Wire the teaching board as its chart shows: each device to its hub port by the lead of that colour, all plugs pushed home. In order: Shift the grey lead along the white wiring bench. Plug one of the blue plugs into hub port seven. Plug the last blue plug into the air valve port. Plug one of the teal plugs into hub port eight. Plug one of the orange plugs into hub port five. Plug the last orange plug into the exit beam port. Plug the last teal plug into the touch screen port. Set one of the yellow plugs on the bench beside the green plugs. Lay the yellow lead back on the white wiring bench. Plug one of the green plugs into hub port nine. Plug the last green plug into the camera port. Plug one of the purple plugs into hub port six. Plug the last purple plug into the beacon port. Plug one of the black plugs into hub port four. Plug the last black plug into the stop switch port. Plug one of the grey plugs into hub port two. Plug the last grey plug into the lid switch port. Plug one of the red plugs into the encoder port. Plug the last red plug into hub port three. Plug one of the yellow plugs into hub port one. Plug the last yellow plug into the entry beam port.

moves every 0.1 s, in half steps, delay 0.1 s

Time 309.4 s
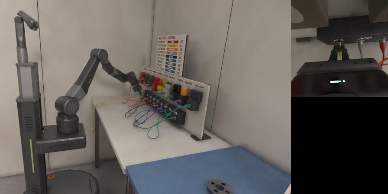C515 R504609671552583521538500408012e416517601

hold
hold
hold
hold
hold
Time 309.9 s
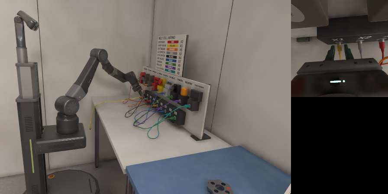C515 R503609671552583521538500407030e416517601

hold
hold
R501498498
hold
hold
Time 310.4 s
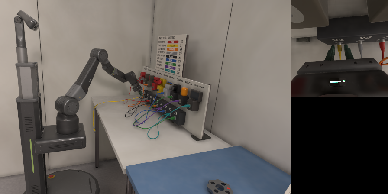C515 R503609671552583521538500407030e416517601

hold
hold
hold
hold
hold
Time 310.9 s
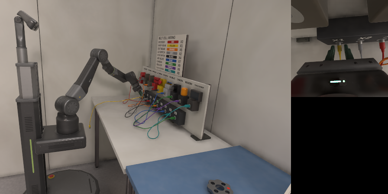C515 R504609671552583521538500407030e416517601

hold
hold
hold
hold
hold
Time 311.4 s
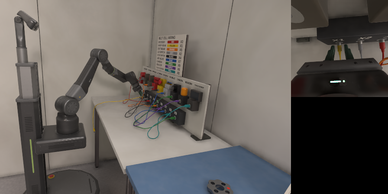C515 R504609671552583521538500407030e416517601

hold
hold
hold
hold
hold
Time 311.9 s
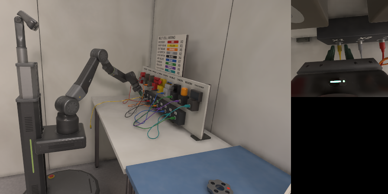C515 R504609671552583521538500407030e416517601

hold
hold
hold
hold
hold
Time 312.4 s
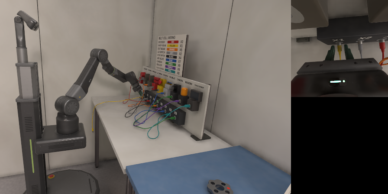C515 R504609671552583521538500407030e416517601

hold
hold
hold
hold
hold
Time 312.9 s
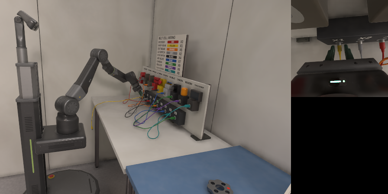C515 R504609671552583521538500407030e416517601

hold
hold
hold
hold
hold
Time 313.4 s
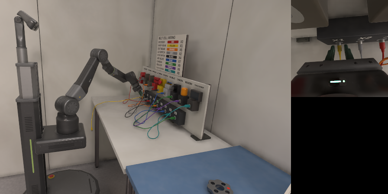C515 R504609671552583521538500407030e416517601

hold
hold
hold
hold
hold
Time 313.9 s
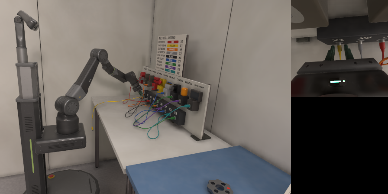C515 R504609671552583521538500407030e416517601

hold
hold
hold
hold
hold
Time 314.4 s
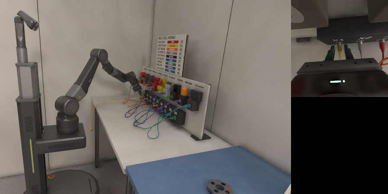C515 R504609671552583521538500407030e416517601

hold
hold
hold
hold
hold
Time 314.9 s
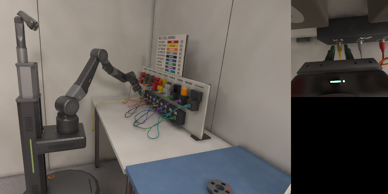C515 R504609671552583521538500407030e416517601

hold
hold
hold
hold
hold
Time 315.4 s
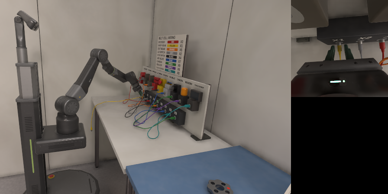C515 R504609671552583521538500407030e416517601

hold
hold
hold
hold
hold
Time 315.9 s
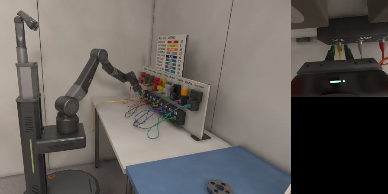C515 R504609671552583521538500407030e416517601

hold
hold
hold
hold
hold
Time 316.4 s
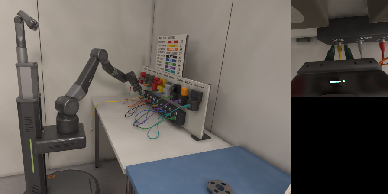C515 R504609671552583521538500407030e416517601

hold
hold
hold
hold
hold
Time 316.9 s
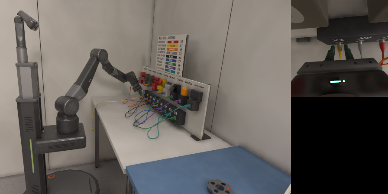C515 R504609671552583521538500407030e416517601

hold
hold
hold
hold
hold
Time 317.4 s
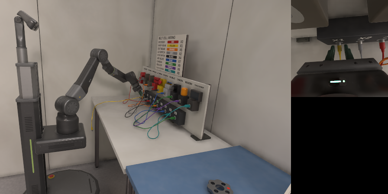C515 R504609671552583521538500407030e416517601

R482478491
R460458481
R435444473499500502500
R417442466498498506500
R400446459495498511500
